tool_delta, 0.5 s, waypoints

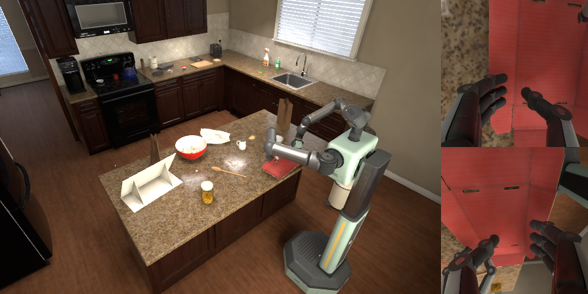R 595 1305 1657, -22 93 -30, 71 -6 -70, 51, tips 0 -35 145, 23 33 147, 0 33 147, -23 33 147. L 439 1345 1659, 21 97 10, 67 -7 -74, 23, tips 0 20 144, 23 -20 146, 0 -20 146, -23 -21 146. Base. Camera 2303, 0 59 81, 100 0 0

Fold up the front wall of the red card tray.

R508477550485483499502t500499500i500501500m500501500r500501500 L491452526491474498496t500499501i500502500m500502500r500503500 B500500500
